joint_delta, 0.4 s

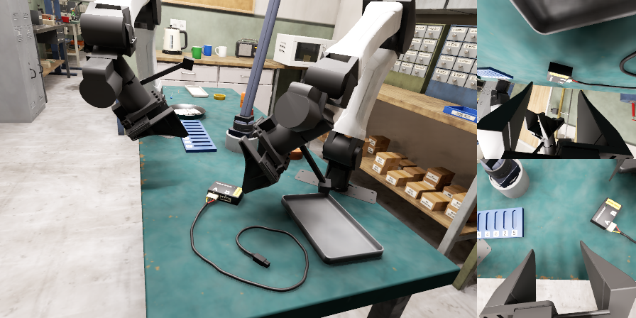R joints 31 21 92 82 60 64, 252 -48 121, -44 31 -84, 60 80 -2, 75. L joints 15 -18 140 37 47 -57, 265 153 57, 8 -72 -68, 99 15 -5, 75. Camera 759 334 346, -83 -37 -42, -45 89 11

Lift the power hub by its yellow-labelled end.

R500500500500500501500 L501502500497500498489
